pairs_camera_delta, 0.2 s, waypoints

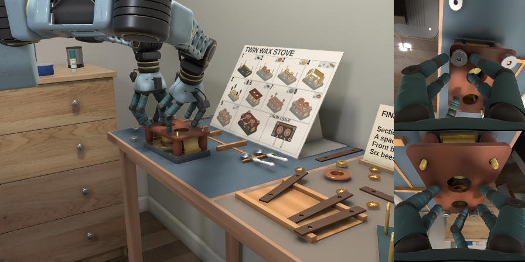R -48 -27 1092, -23 75 61, -83 17 -53, 60, tips 18 -38 131, 19 38 131, -19 37 131, -19 -38 131. L -125 -32 1141, 3 96 27, 77 -20 60, 31, tips 18 23 131, 19 -24 131, -19 -23 131, -19 23 131. Base. Camera 1179, -3 -96 -27

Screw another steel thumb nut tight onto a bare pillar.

R: position x=-2 y=+17 z=+6 rotation rx=+0.9 ry=+0.1 rz=+0.5 grip=-15 thumb thumb_x=+1 thumb_y=+4 thumb_z=+1 index index_x=+0 index_y=-8 index_z=+1 middle middle_x=+0 middle_y=+0 middle_z=+0 ring ring_x=+0 ring_y=+0 ring_z=+0 | L: position x=+8 y=-2 z=+12 rotation rx=-1.7 ry=-40.5 rz=-11.2 grip=-13 thumb thumb_x=+0 thumb_y=-6 thumb_z=+0 index index_x=+0 index_y=+8 index_z=+0 middle middle_x=+0 middle_y=+7 middle_z=+0 ring ring_x=+0 ring_y=-6 ring_z=+0 | base forward=+0 left=+1 turn_left=+0.0
